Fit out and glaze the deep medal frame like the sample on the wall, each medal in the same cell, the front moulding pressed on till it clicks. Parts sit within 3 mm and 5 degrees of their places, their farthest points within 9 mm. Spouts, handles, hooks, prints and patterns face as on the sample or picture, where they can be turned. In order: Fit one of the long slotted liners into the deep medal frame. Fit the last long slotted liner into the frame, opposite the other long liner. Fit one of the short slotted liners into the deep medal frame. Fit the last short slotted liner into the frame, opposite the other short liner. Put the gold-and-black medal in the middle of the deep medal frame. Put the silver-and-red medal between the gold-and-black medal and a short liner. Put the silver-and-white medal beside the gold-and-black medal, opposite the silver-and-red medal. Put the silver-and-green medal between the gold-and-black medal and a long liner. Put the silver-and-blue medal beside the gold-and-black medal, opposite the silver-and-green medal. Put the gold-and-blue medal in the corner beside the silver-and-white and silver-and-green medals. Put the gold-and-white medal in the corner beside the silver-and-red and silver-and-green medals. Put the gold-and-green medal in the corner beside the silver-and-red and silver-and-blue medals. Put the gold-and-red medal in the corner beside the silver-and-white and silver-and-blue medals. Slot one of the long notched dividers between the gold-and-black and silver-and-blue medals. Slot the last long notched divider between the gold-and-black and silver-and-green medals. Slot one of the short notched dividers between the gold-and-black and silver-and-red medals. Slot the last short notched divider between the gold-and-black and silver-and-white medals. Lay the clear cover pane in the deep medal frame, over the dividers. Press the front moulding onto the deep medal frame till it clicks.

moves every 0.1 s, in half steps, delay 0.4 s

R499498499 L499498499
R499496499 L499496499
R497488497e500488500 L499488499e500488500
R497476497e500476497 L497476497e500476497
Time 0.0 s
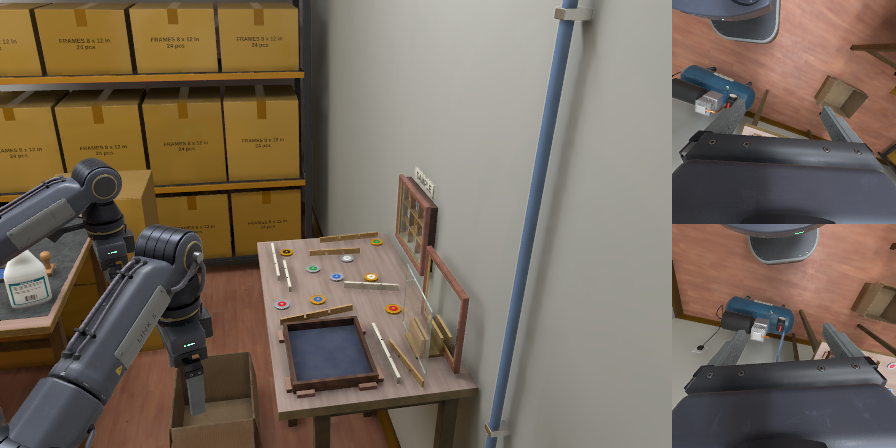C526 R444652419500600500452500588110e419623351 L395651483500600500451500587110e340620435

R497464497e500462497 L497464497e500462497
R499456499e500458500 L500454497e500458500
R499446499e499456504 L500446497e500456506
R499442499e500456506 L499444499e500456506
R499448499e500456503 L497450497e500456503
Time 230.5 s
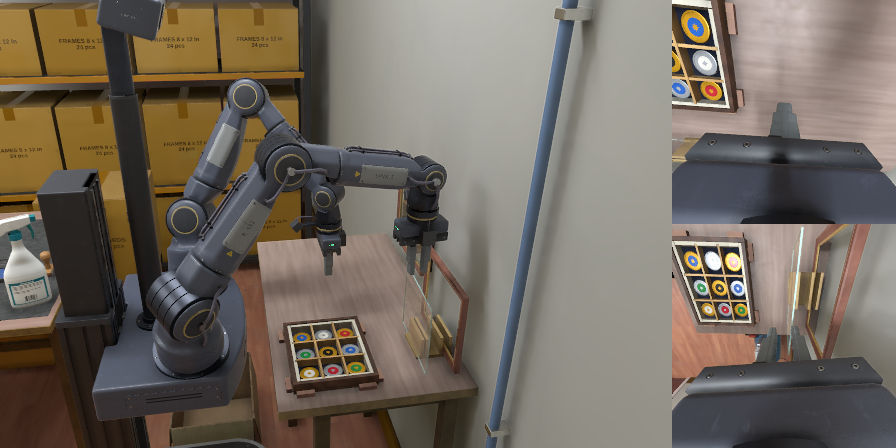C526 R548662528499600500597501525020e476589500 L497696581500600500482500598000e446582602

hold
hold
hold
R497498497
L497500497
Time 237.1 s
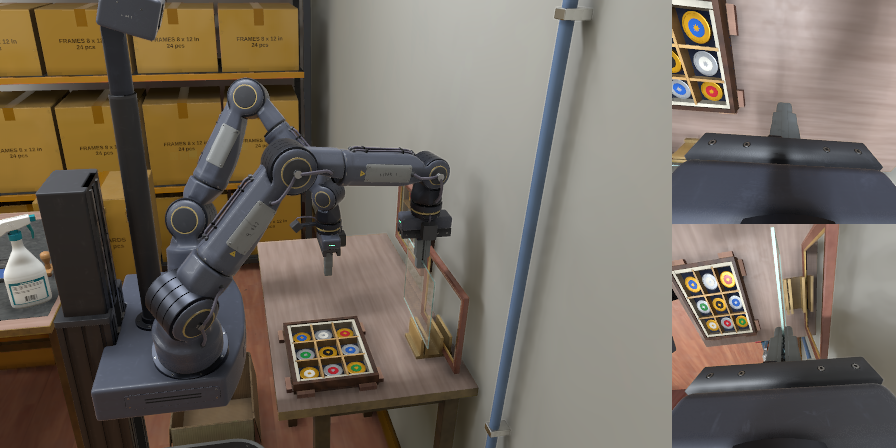C526 R550662531500600499599501514002e476592504 L497697580500600500482500598000e445582602

B433500500
B436500501
B442500501
B449500500
R500500500 B461500500
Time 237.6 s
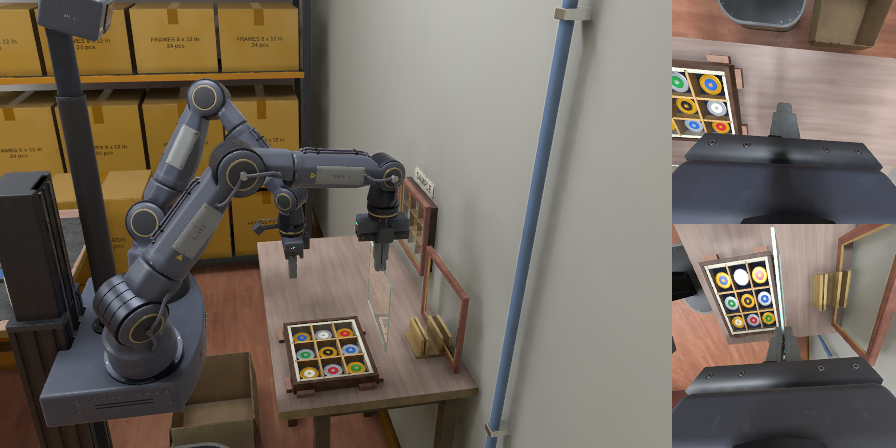C526 R524662526500600500599500513002e450591499 L470697576500600500482500598000e419582597

B473500500
B486500500
hold
hold
hold
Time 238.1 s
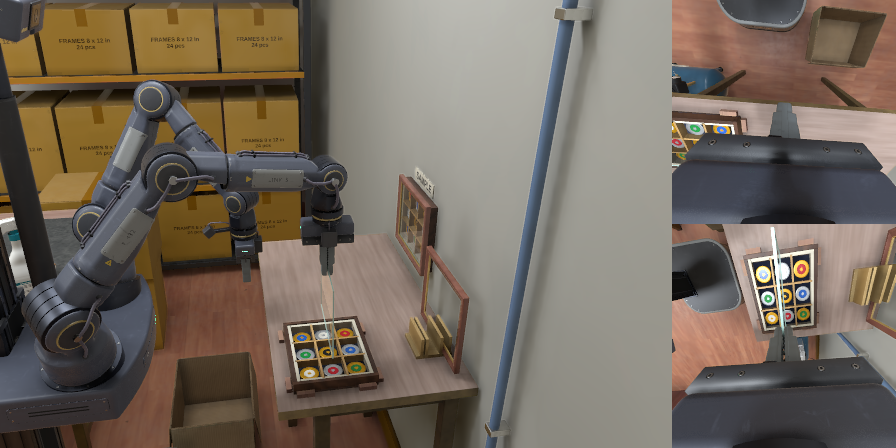C526 R495661522500600500599500514002e423592494 L442696571500600500482500598000e391583593

hold
hold
hold
hold
hold
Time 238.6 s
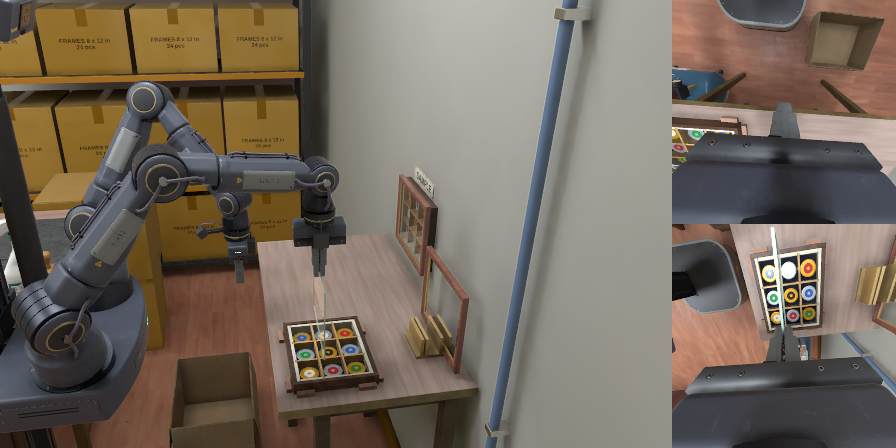C526 R492662521500600500599500514002e419592493 L439697570500600500482500598000e388583592

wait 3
Re495504521
Re490506535
Re490508541
Re491510537
Re491512537
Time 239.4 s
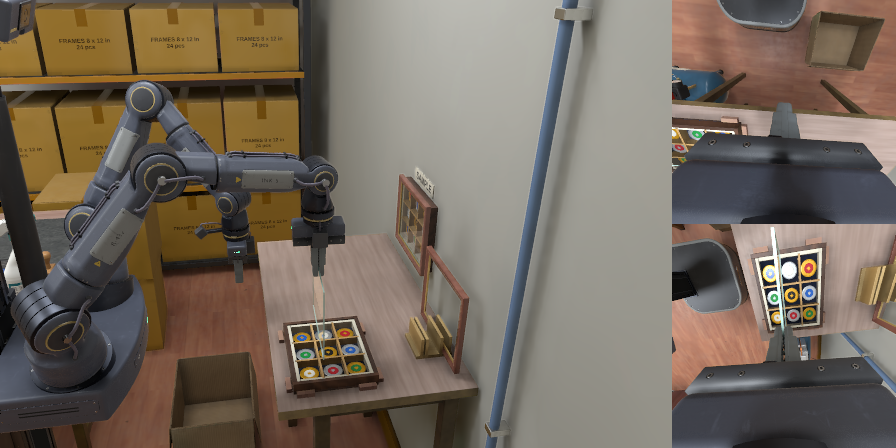C526 R492662521500600500599500514002e419592493 L439696570500600500482500598000e387582592

R496500499500500497500e488508534 L501498499
R487504498500500489500e469488522 L513498499
R480508497503500477500e446466508 L527500499
R472512497505500470500 L540502498
R468518495505498465500 L548502498
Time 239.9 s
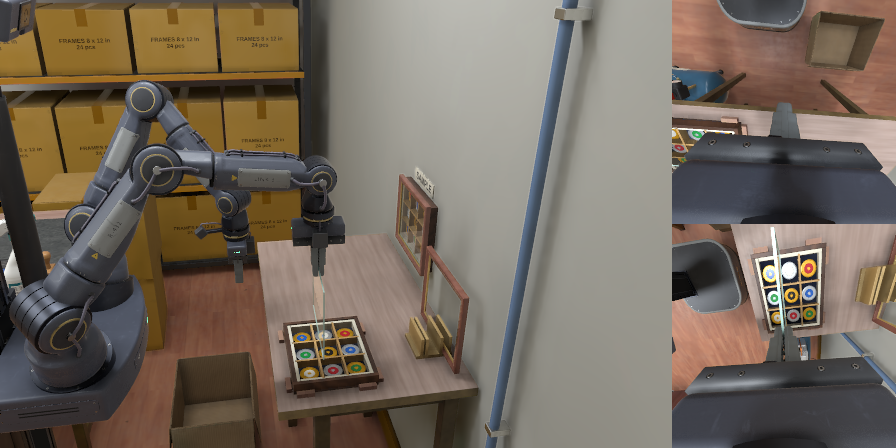C526 R492662521500600500599500514002e416593502 L439696570500600500482500598000e387583592

R465520495505498462500 L551502498
R468522495505498462500 L552502499
R468524495505500462500 L551502501
R470528495505500465500 L552502499
R469532497505500462500 L552502499
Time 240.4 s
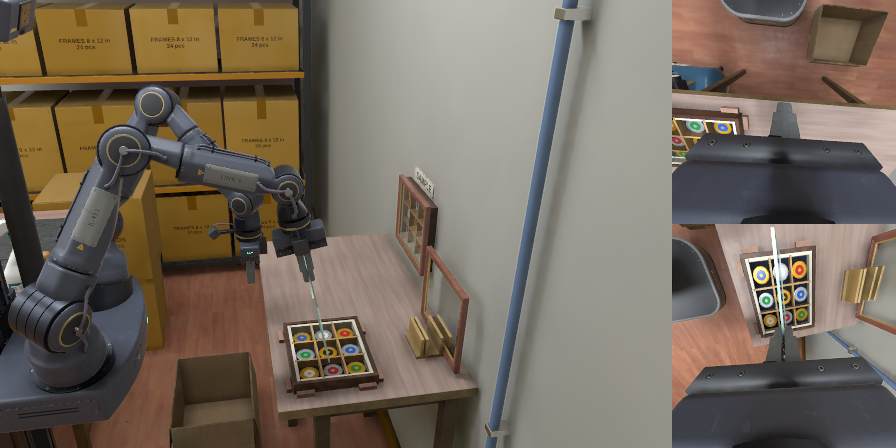C526 R487665521520598503597480514002e402585504 L447697570500600500482500598000e393585591

R473534495505500462500 L551502498
R475538497505498462500 L551502498
R477538497505498462500 L551500498
R480540497505500462500 L552500499
R482544498505500462500 L551502501
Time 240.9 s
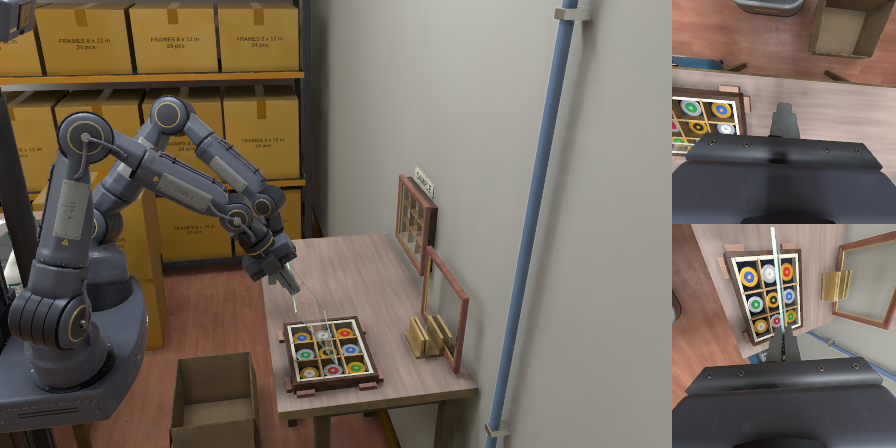C526 R480672520551586508585448513002e385579502 L460698570500600500482500598000e402591590

R486546497505500462500 L550502499
R489548497506498463500 L548502498
R490550498508498462500 L542500498
R493552501506498460500e554608604 L535500499
R496552501506498460500e545632610 L518500499
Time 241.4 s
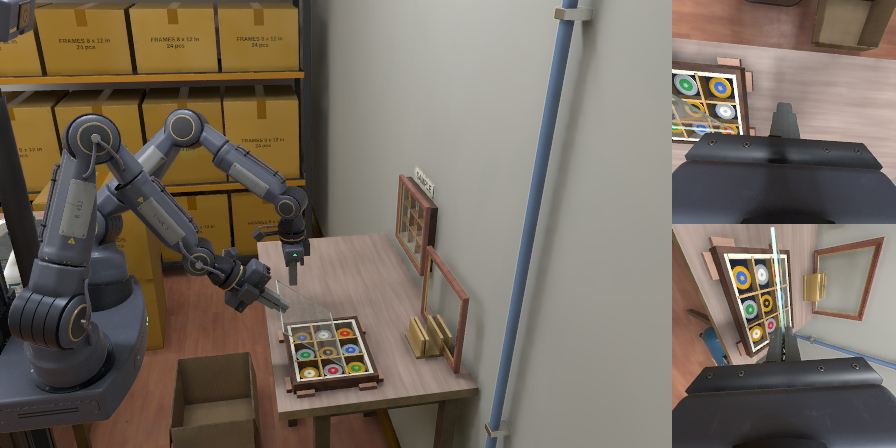C526 R474684519578561512560421510002e385581508 L475698571500600500482500598000e410598588

R500552500505498462500
R503554500505498462500 L499498499
R503554500505498462500
R501546501505500468500
R500534500505500476500
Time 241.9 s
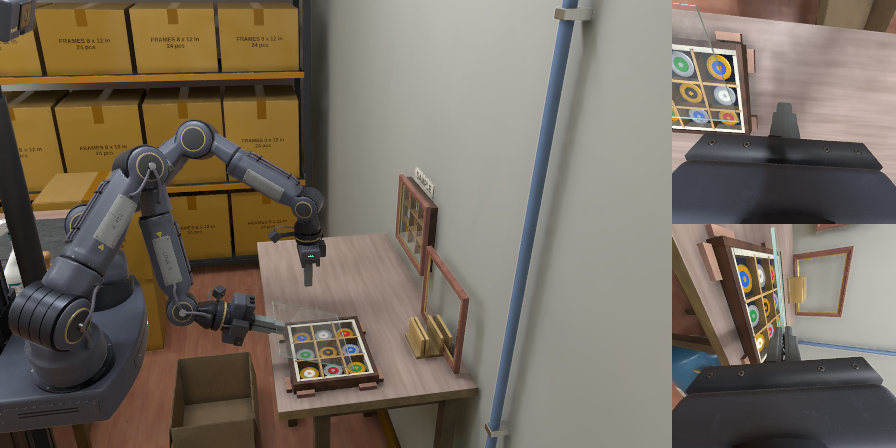C526 R472698519594531516530405505002e397604531 L484699571500600500482500598000e416604586

R499514499
R499504499
hold
R499498499499500499500
R499498499
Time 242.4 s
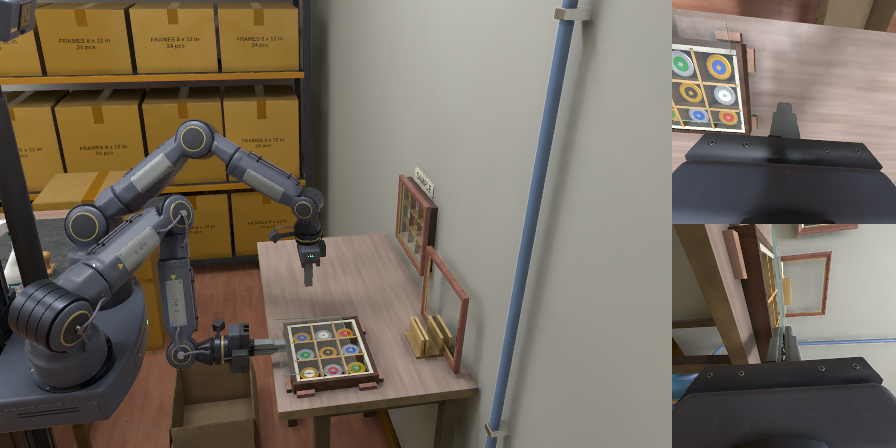C526 R473710519598504517504400501002e405637544 L484699571500600500482500598000e416604586

hold
R499498499501500499500
R499498499
hold
hold
hold
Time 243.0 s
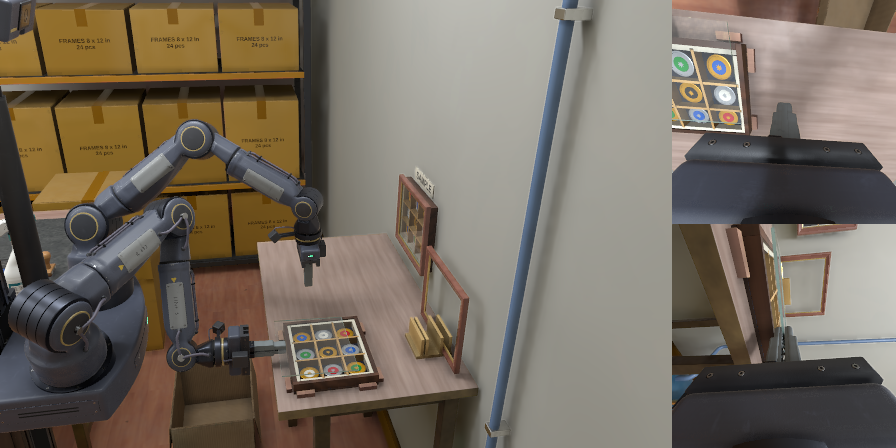C526 R473710519598504517504400502002e405639544 L484699571500600500482500598000e416604586

hold
R500504500e496510504
R500510500
R500510500
R500508500
R499504501
R499502501
R499504499
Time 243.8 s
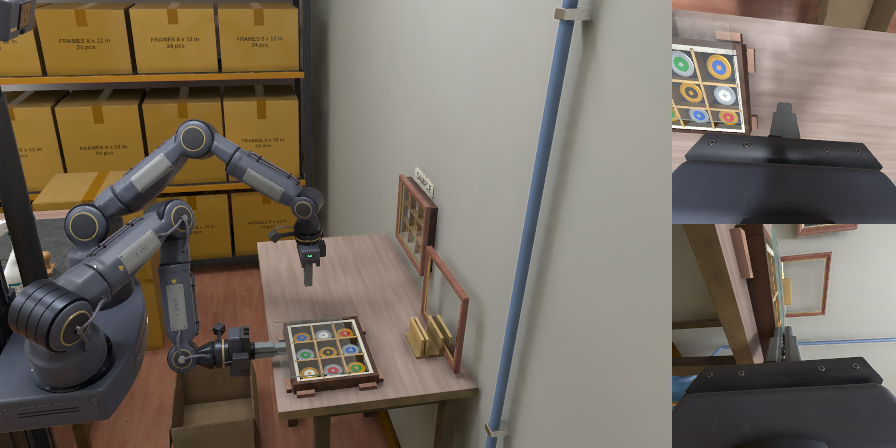C526 R473712519598504517503400502002e405641545 L484699571500600500482500598000e416604586

R499506499
hold
R499502499500500500510
R499500499
hold
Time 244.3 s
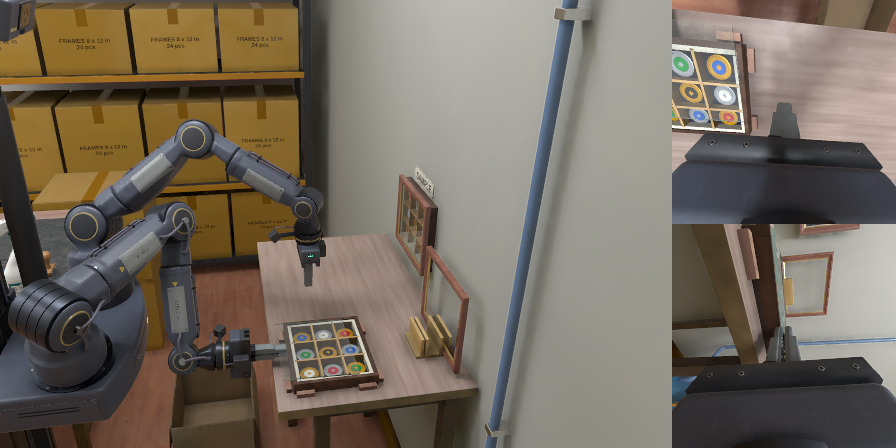C526 R473713520598503517503400501002e405642545 L484699571500600500482500598000e416604586

hold
hold
hold
hold
hold
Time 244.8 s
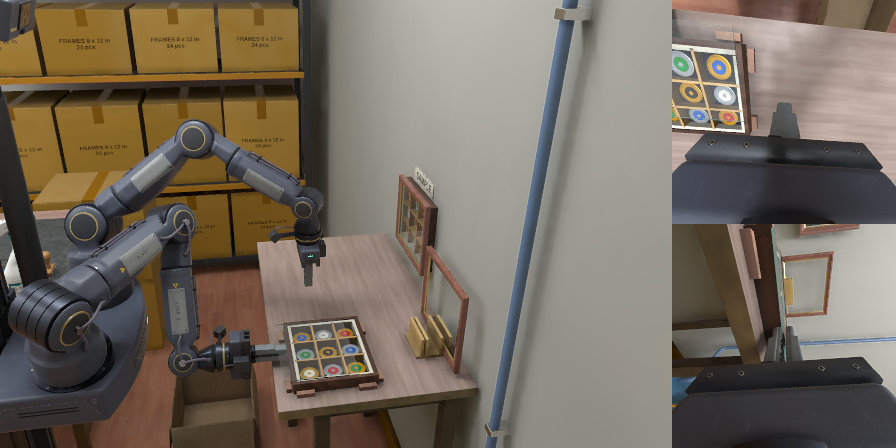C526 R473714520598503517503400501012e406643545 L484699571500600500482500598000e416604586

R489498497
R482498495
R473498495
R472498494
R477492497
R487486498
R496480501
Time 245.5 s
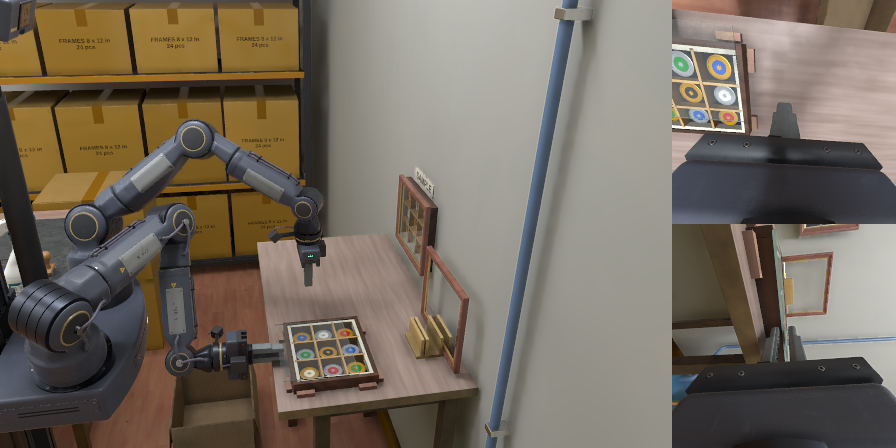C526 R471714519598503517503400501012e405643545 L484699571500600500482500598000e416604586

R500482500
R500488500
hold
hold
hold
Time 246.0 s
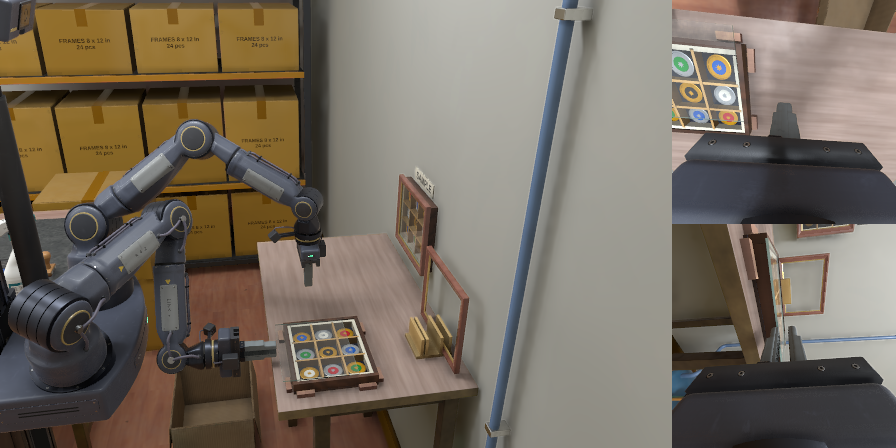C526 R467711519598503517503400501012e403641546 L484699571500600500482500598000e416604586

R501498499
R506498500
R508498500
R508498500
R508498500
R510500499
R510500499
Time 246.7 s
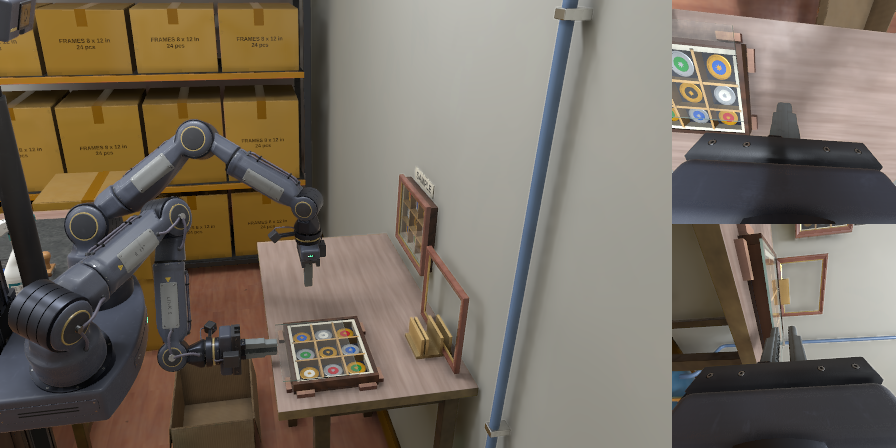C526 R468710519598503517503400501012e403639545 L484699571500600500482500598000e416604586

R510500502e499500501
R510498502
R508498500
R510498499
R510498499
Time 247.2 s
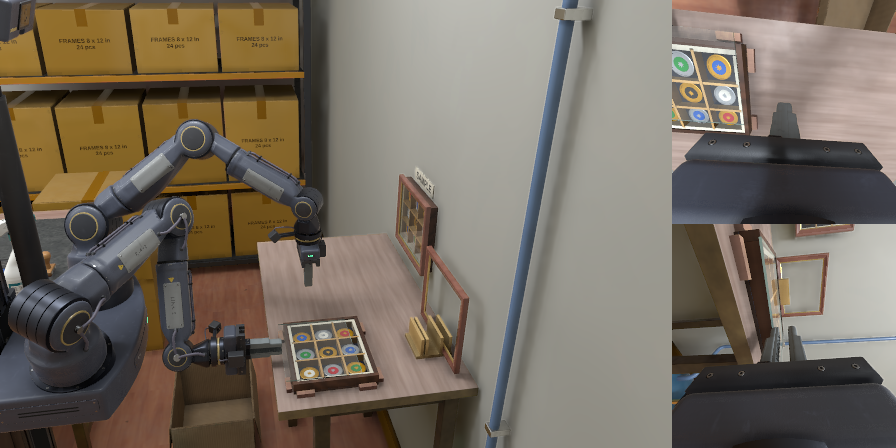C526 R471710519598503517503400501012e404639545 L484699571500600500482500598000e416604586

R508498500
R508498500
R510500502
R510500502
R508498500
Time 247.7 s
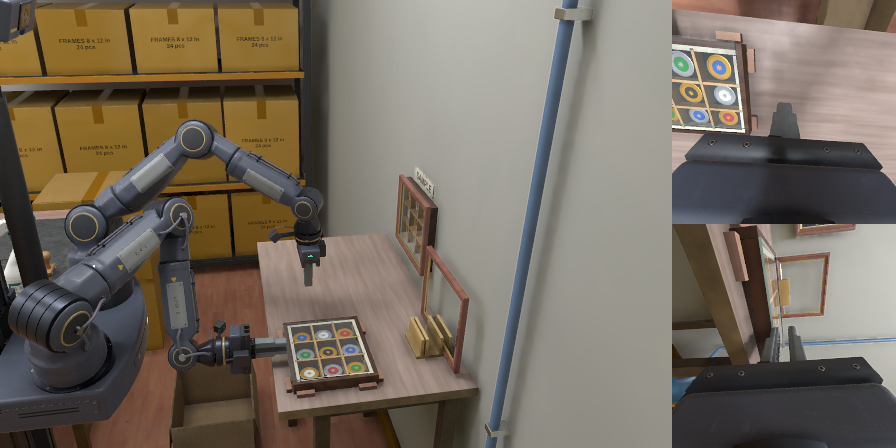C526 R473710520598503517503400501012e405639545 L484699571500600500482500598000e416604586

R507498499
R506498500
hold
hold
hold
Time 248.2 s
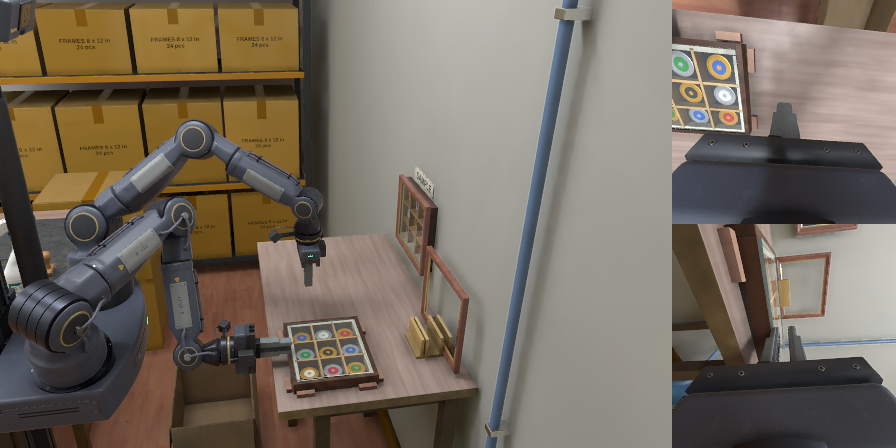C526 R476710520598503517503400501012e406639544 L484699571500600500482500598000e416604586

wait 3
R500484494
R504464490
R509442486e493448490
R513428482e489438486
R522424479496500499500e490434481
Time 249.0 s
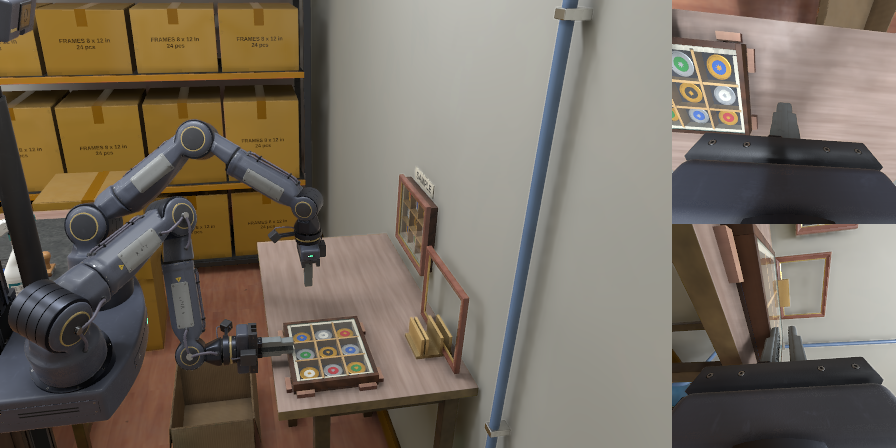C526 R477710521598503517503400501012e406638544 L484699571500600500482500598000e416604586

R537428475487500498528e495442477
R563438473468500495500e500466483
R585446470448498489500e507494493
R604454469435498488500e518520499
R614460468431498486500e530536499
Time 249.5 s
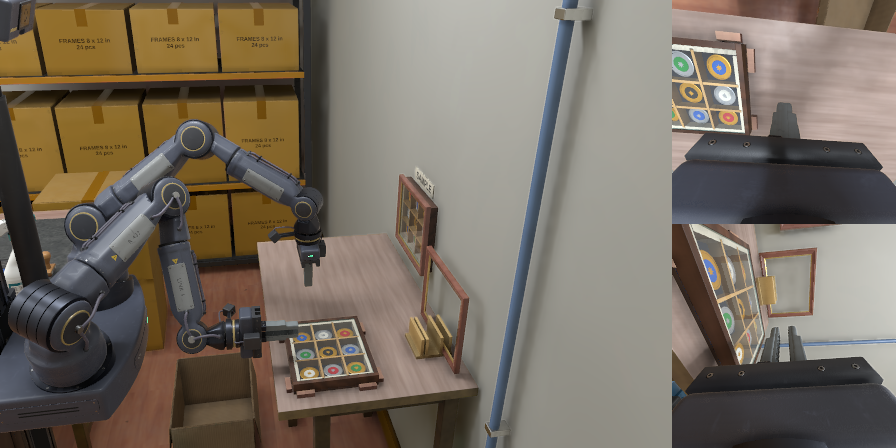C526 R480696517598503517503400502012e404626541 L484699571500600500482500598000e416604586

R618472472431500486500e538552499
R622484476431500486500e547568496
R625496485429498488500e551580492
R626506492429498488500e555592485
R625514496429498488500e555596477
